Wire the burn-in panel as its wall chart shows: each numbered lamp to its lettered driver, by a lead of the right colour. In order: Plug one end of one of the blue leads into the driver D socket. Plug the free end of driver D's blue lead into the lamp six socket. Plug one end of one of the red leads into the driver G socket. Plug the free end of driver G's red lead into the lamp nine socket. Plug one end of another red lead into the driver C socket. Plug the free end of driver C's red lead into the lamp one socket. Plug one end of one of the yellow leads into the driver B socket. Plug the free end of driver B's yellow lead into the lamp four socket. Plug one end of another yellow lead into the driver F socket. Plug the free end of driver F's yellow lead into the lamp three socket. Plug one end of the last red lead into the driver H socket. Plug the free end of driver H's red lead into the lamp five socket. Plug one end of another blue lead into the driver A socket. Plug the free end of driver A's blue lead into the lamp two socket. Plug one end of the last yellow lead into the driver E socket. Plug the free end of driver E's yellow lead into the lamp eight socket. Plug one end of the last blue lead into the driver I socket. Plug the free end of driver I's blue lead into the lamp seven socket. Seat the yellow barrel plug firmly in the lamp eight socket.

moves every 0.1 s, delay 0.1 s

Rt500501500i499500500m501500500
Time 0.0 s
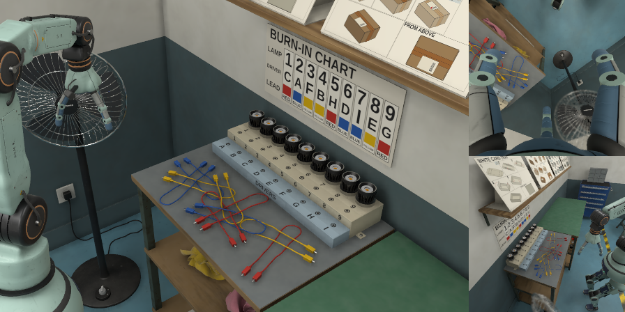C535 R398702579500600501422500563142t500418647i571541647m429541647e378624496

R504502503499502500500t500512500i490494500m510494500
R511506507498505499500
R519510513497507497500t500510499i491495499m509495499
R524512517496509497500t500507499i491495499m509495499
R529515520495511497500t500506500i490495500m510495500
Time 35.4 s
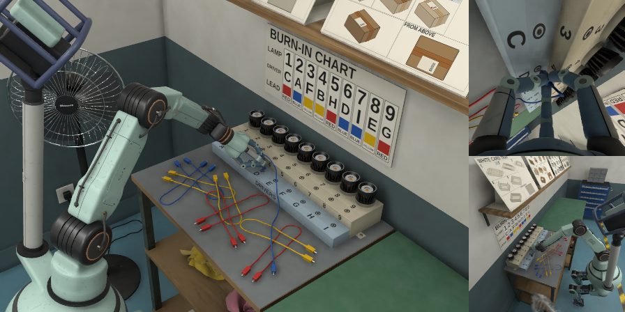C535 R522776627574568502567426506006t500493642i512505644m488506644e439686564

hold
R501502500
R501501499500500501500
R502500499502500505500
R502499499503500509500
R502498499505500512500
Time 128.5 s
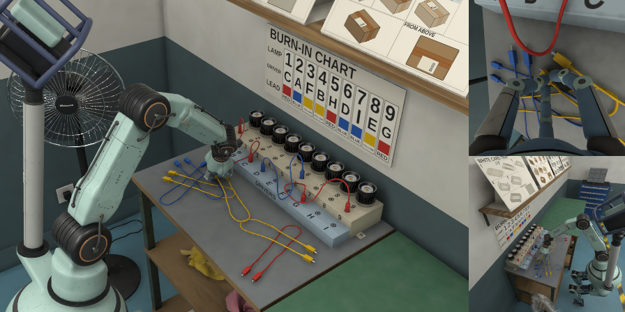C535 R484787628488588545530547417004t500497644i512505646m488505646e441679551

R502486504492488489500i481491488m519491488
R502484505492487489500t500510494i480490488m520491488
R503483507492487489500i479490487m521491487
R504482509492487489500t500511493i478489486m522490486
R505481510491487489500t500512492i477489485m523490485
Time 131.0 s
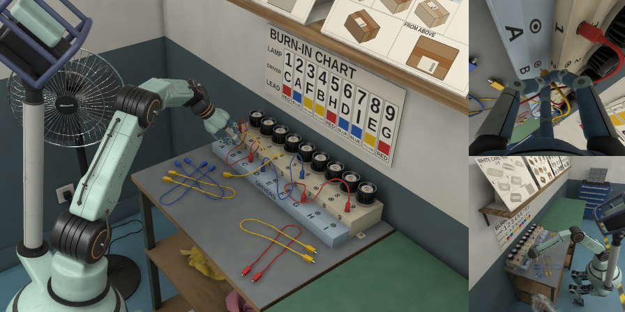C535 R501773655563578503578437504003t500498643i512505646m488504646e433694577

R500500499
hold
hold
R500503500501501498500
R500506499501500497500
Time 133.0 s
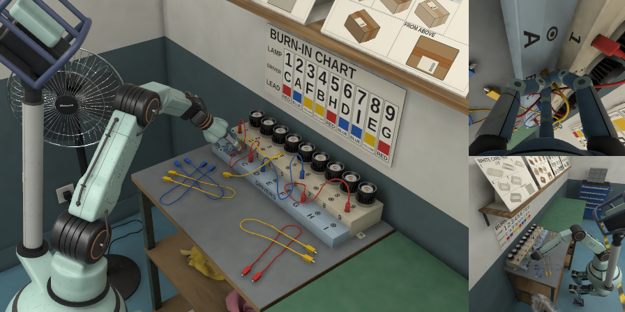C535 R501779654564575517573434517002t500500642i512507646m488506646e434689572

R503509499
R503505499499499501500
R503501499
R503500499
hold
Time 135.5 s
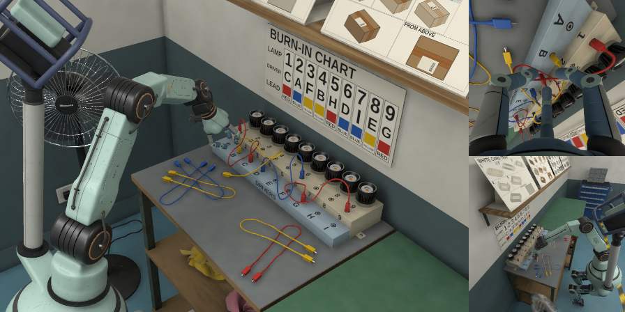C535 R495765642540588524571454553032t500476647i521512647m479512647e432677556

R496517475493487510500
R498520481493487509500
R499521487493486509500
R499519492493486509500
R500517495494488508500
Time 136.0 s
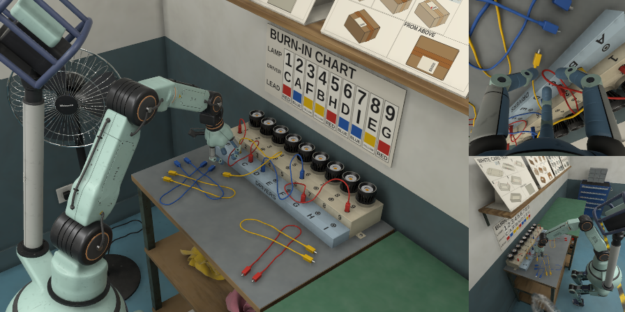C535 R493776632519596520561473574032t500476647i521512647m479512647e436679555

R500513497496491506500
R500507498498496503500
R500503499499499501500
hold
hold
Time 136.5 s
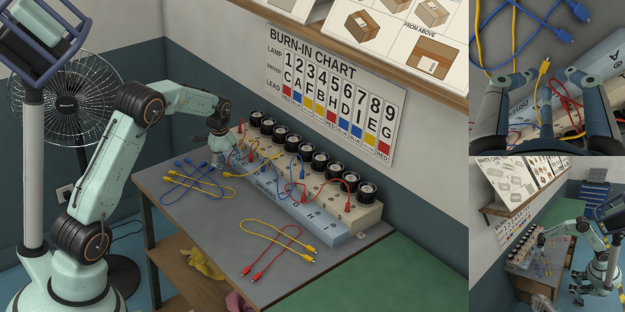C535 R492779631512598517556479580032t500476647i521512647m479512647e439681557

R501510501500498500500
R503519502500496500500
R504522503500496500500
R504521503
R502516503500499499500
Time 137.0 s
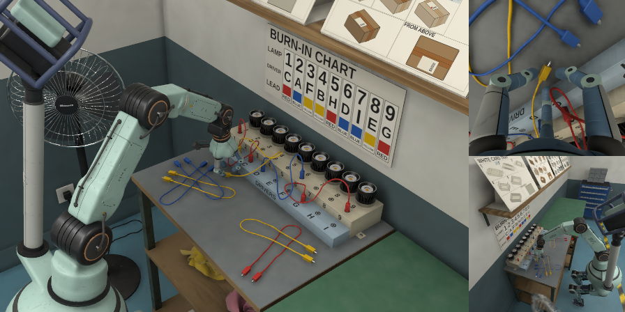C535 R494788633511598517552480583032t500476647i521512647m479512647e442685560

R501512501
hold
Rt500504501i495497500m505497500
R501504501t500503501
Rt500503501m505497500
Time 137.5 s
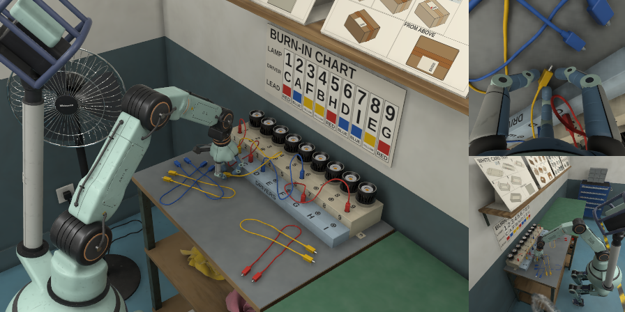C535 R494790633511598517552480583024t500481646i518510647m482510647e442686561

Rt500504501i495497500m505497500
Rt500499500i499499499m501499499
Rt500503499i494496497m507496497
Rt500507496i489493493m512493493
Rt500510495i486492492m515491491
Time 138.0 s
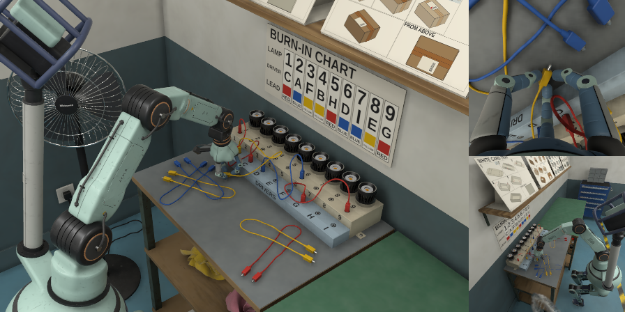C535 R494790633511598517552480583016t500483646i513508645m487509646e442686561

Ri491494495m511490493
Rt500510496i495495498
Ri497495498m507489494
Rm507488494
hold
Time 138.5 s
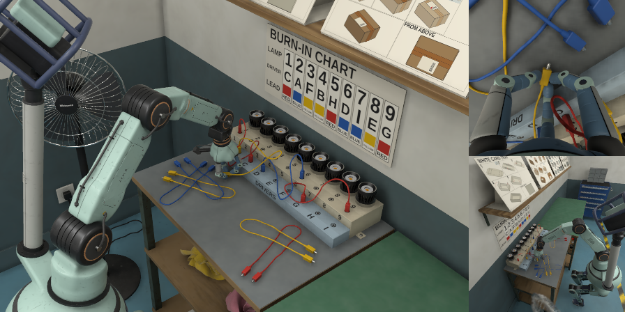C535 R494791633511598517552480583013t500483645i509507644m489509645e442686561

hold
R499500499i497494498m507487494
R497497496500499500500
R494493492500495500500
R492490488501490500500t500510496i503498501m502491498
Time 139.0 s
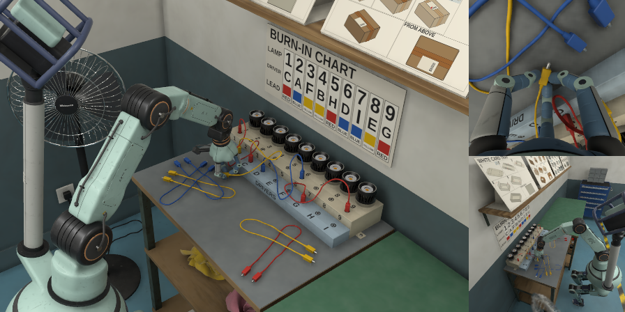C535 R493789631511598517549480585013t500482646i509506644m488507645e441684560

R491490484501486500500m502492497
R491490481500483501500t500512495
R490491479499481501500t500512494i502496499m504491496
R490493478500481500500t500513493i500495498m506490495
R490494478500481500500t500514493i498494498m507489495
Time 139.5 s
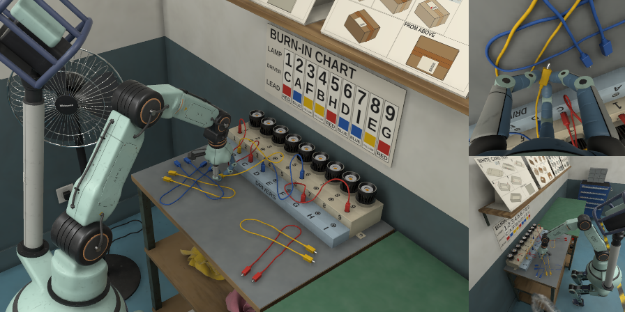C535 R487784621505598521520479596014t500483646i511506644m488508645e437677551

R490495477499481501500t500511495i490494494m513492493
R491496477499481501500
R491497477500481500500
R490498477500481500500
R490499477500481501500
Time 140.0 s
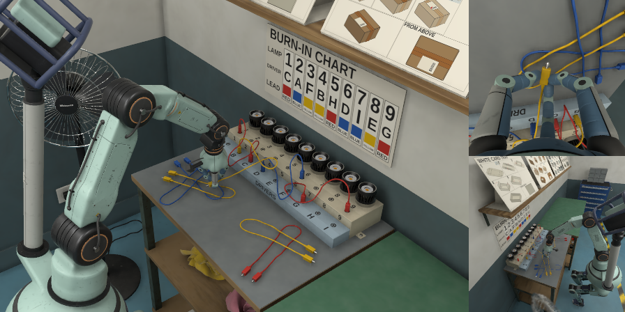C535 R482782608497598521485479597011t500482646i507506643m491509645e433672543

R490501477499482501500
R490502477500481500500
R490503478500481500500
R490505478499482500500t500510496i496495498m508492495
R490508479499481500500t500509496i497496498m506493496
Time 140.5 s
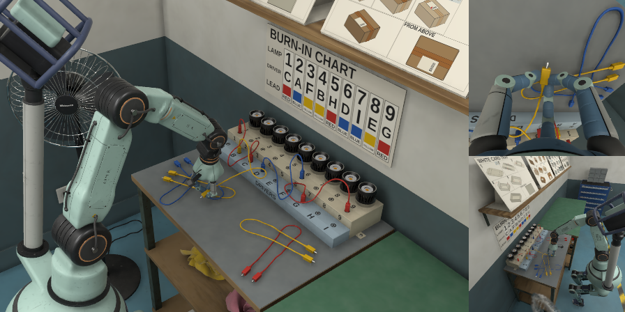C535 R476784596490598518452479585011t500482646i507506643m491509645e431669538

R491509481500481500500t500510495i495495497m507492495
R492510486500482501500t500512495i494494496m509491494
R493511490499483501500t500508497i498497499m505494497
R496510494499489500500
R497507497500494500500t500506498m504495498
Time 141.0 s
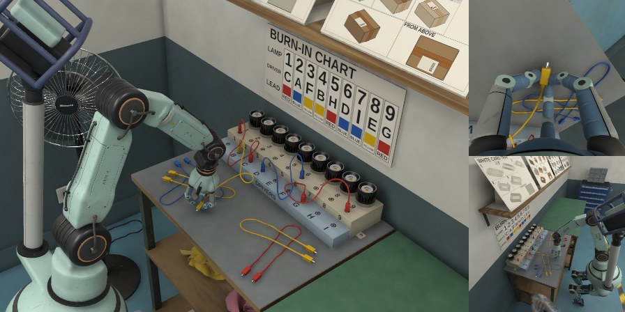C535 R472789588485598514429480567012t500482647i508506643m491509645e432670538

R498504499t500502499i499499499m501498499
Rt500499500i501500500m499500500
Rt500497500i503501500m497501500
Rt500495500i504502500m496502500
Rt500494499i510504501m491503500
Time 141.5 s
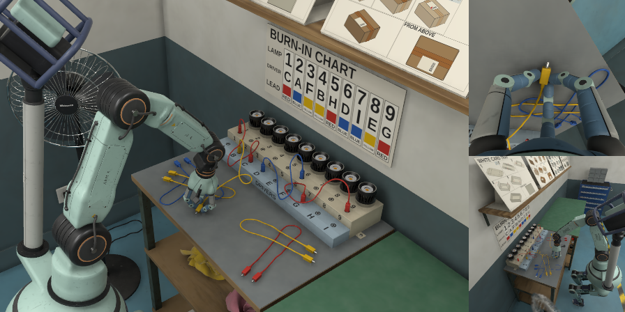C535 R472790588484598514427479565017t500479647i510508643m488510645e432670539

Rt500494500i509504502m492502501
Rt500495500i508503502
R500498500i504502502m497500501
R500490500
R500482500t500502501i502500501
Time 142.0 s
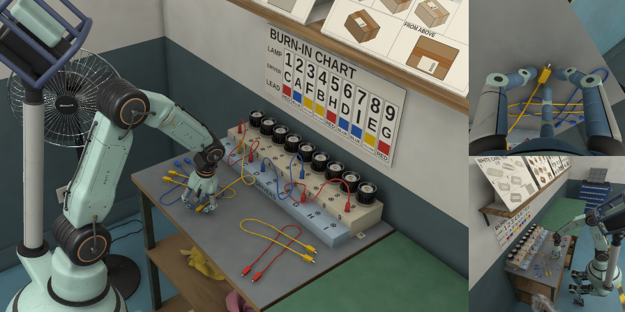C535 R472788588484598514427479566033t500472646i520512646m480512646e431669538

R500486500
Rt500503500
R501500500
hold
hold
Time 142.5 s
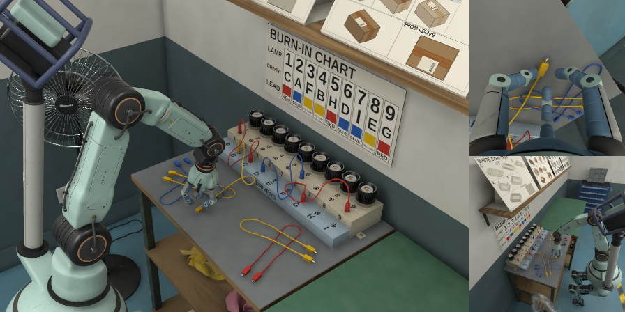C535 R472785588484598514427479566032t500476647i521512646m480512646e429668537

R501499501497504500500t500505500i496498500m504498500
R501498502494509499500
R501498503491512499500t500505500i496498500m504498500
R501498503489514500500t500503499i496498499m503498499
R503498503489515500500t500506497i492495496m508495496
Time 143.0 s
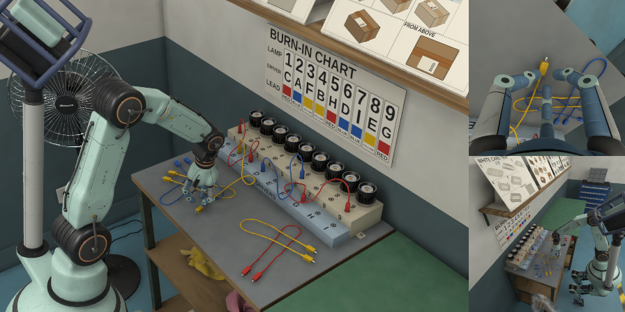C535 R472784589487599504440489579022t500481646i516509646m484510646e430669539

R503498503489516499500t500502499i497499499m503498499
R502498503489515499500t500505498i494497497m506496497
R502498504489515499500t500507497i491495495m509495495
R503498504489516499500t500497502i504502502m496502502
R503498504488516500500m493504504
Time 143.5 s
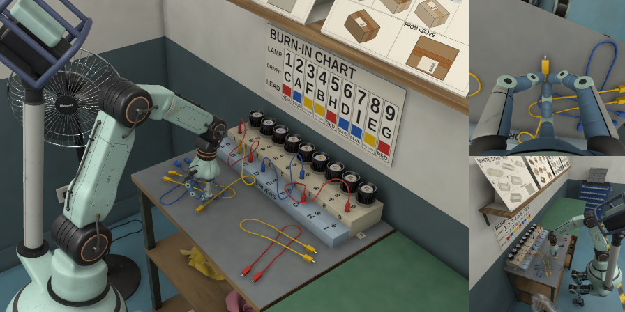C535 R474783590487598487466508594004t500488644i508505642m492504642e433673545

R504498504488515500500
R504498504489515499500
R504498505489515499500
R504499504489515499500
R504499504489516500500
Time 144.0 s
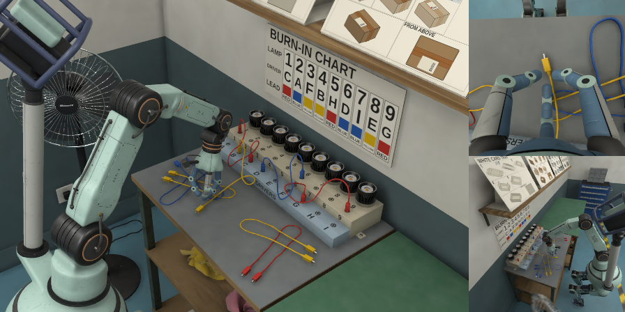C535 R476781592482594471494528596020t500482647i515509646m485509646e439679552

R504499504489516500500
R504500504489515499500
R503500504489515499500
R503500504488515500500
R504500503489515500500
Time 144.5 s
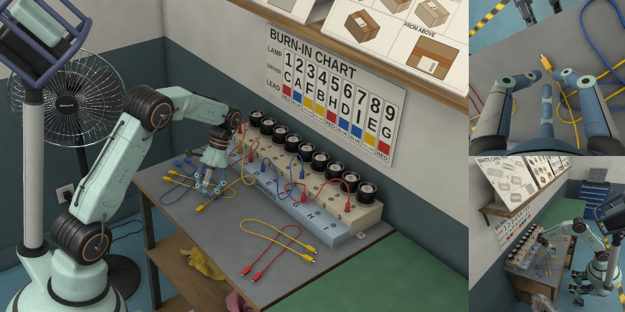C535 R477781594472587459521548585020t500482647i515509646m485509646e445687560

R504501503489516499500
R503501503489516499500
R503501503489515500500
R503501502489514500500
R503501502490513499500
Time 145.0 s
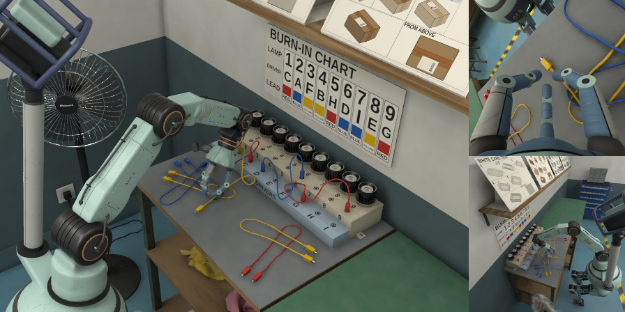C535 R479781595460578451544563564020t500482647i515509646m485509646e451697566

R502501502493510499500
R501501501497505500500
hold
hold
R495505495500498500500
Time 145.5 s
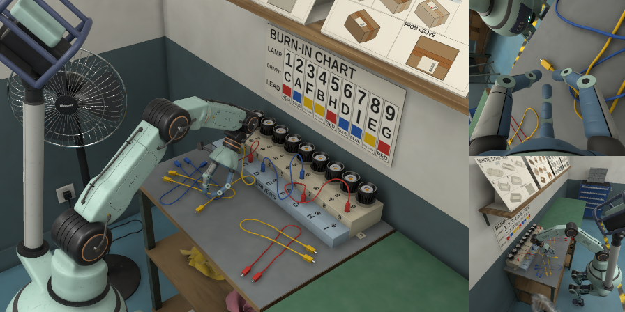C535 R479781595456575451550566556020t500482647i515509646m485509646e453700567

R489510490499496500500
R487513488499495501500
R489514489500495501500
R492515491500496500500
R495514493500497500500
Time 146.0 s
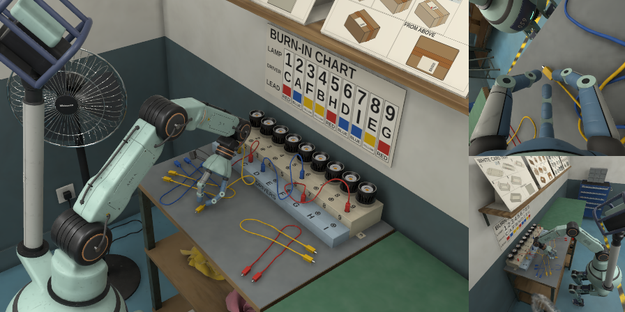C535 R474788590459574446545567559020t500482647i515509646m485509646e451697567

R497510497
R499507499
hold
R500503499
Rt500505500i497500501m503500501
hold
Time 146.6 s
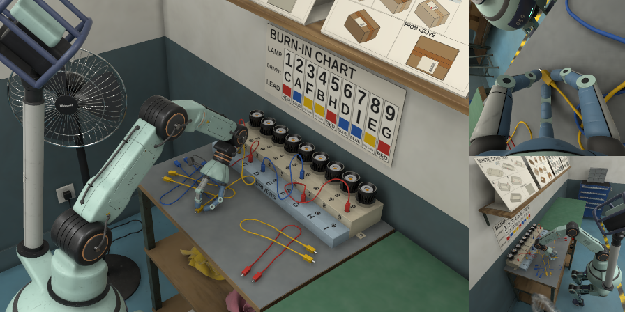C535 R473791589460574446544567559018t500482647i515507645m485506646e451697567

Rt500505500i496500501m503500501
Rt500505500i501503501m499503501
Rt500505500m499503500
Rt500505500
Rt500503498i494499498m506499498
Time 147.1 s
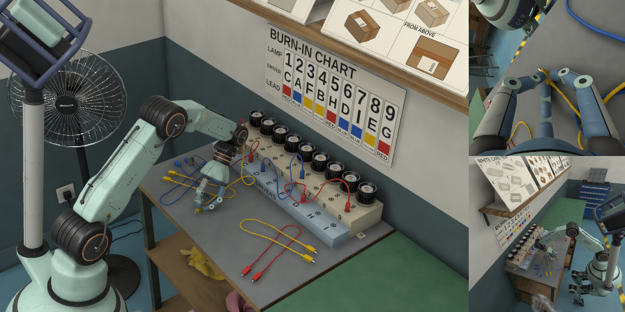C535 R473791589460574446544567559011t500490647i514506646m486505646e451697567

Rt500510494i485493493m515493493
Rt500516490i477489486m523489486
Rt500517489i476489484m524488484
Rt500516490m524489485
hold
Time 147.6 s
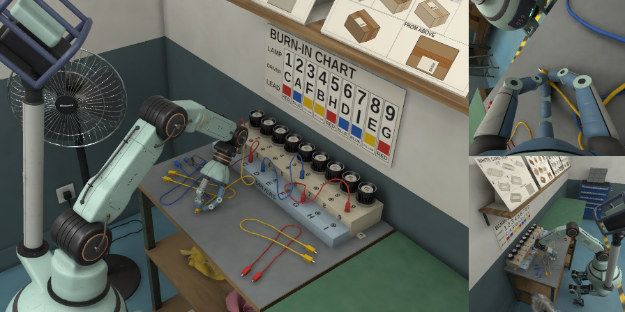C535 R473791589460574446544568559006t500493645i512504645m488504645e451698567

Rt500514492m524490485
Ri476490484
hold
R500501500
R501496501
R502489502502500499500t500513492i475491484m524491484
R505482503506499496500
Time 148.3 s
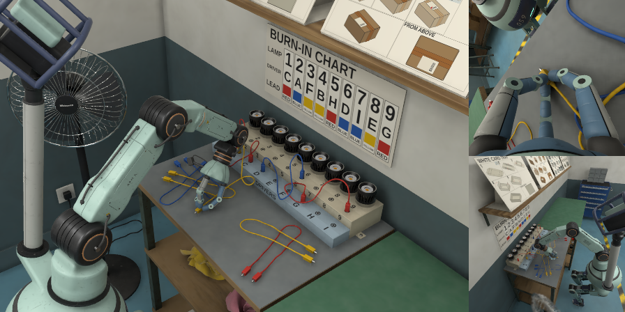C535 R474790589460574446544567559004t500495644i512504645m488504646e451696567

R507476505510499493500
R511472508513499492500t500510494m525491483
R516469511514499491500
R520470514515499490500
R524471517515499490500i474491483m526491483
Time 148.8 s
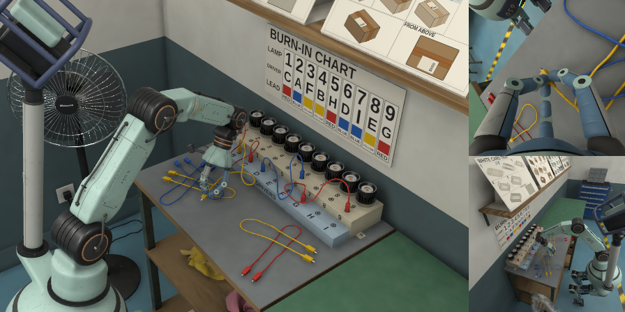C535 R480776594472589463551546573004t500495644i512504645m489504646e444684557

R527473519515499490500
R529477520515499490500
R531480522516499490500
R532483522515499490500t500509495i473492483m526492483
R533486523515499489500
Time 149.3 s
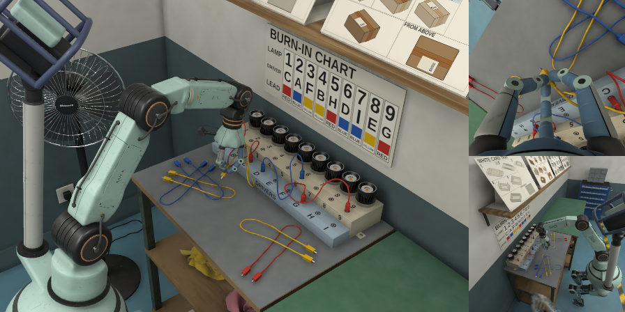C535 R496763606490599490555514582004t500496644i512504645m489504646e443681552

R532489523515499489500
R533491523516499490500
R534494524516499490500
R535498524515499489500
R534502524515499489500t500508496i473493483m526493483
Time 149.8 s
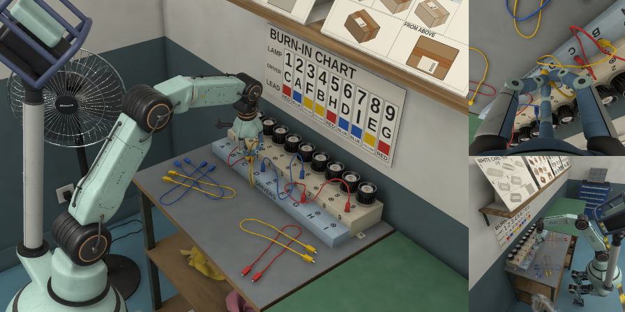C535 R515757619509598518553480583004t500496644i512505646m489504646e445682552

R532506522516499490500
R529510521516498490500
R523513517516498489500t500507496m527493482
R518514512516499490500
R512514507513500491500t500506496
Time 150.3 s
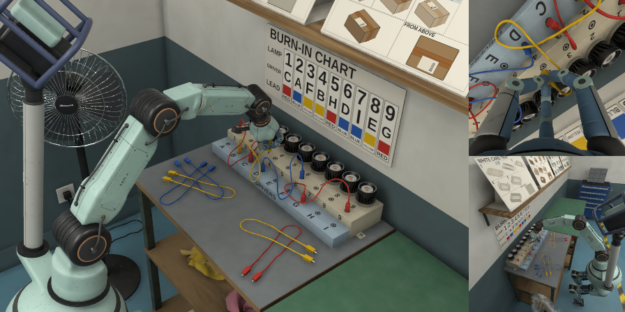C535 R530761631525586545544449574004t500496644i512505646m489505646e449684551

R508513504510500493500
R503509502t500506497
R501504500
Rt500505497
Ri472493482
